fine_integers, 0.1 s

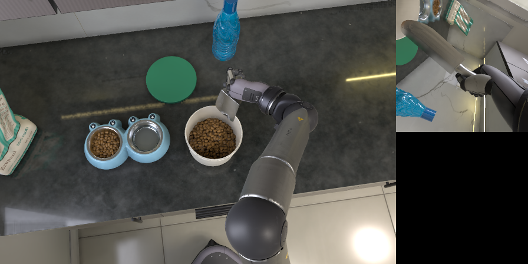R 425 -502 1166, 66 -61 -43, 72 68 15, 0, tips 34 62 81, 19 27 67, 5 32 53, -9 35 56. Camera 267 -147 1936, 17 -23 -96, -80 -60 0
42545,-50245,116615,8959,18279,-3679,0,3388,6210,8081,1893,2714,6683,516,3225,5308,-879,3518,5552

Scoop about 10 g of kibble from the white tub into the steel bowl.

42544,-50142,115651,8792,18175,-3686,20,3283,6451,7922,1862,2548,6476,513,3502,5088,-885,3597,5484
